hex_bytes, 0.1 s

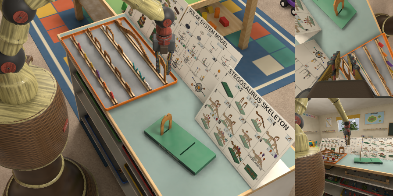R 59 1269 1333, 1 100 0, -100 1 2, 25. Camera 1466, -1 74 67, 100 1 0

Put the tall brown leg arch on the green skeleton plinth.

70A7F97F67F17F670DCE7
